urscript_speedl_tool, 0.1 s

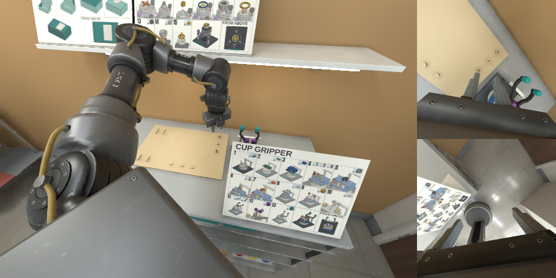R 539 262 66, 0 100 0, 72 0 -69, 110. L 39 460 549, 5 94 33, 91 -18 38, 31. Base. Head 44 44. Camera 638, 0 70 72, 100 0 0

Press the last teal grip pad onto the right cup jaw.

speedl(in_tool([0.000, 0.000, 0.000, 0.00, 0.00, 0.00]), a=5) # right
rq_move(0) # right
speedl(in_tool([0.003, -0.013, 0.000, 0.00, -0.01, -0.06]), a=5) # left
rq_move(183) # left
set_base([0.000, 0.000, 0.00])
set_head([0.00, 0.00])
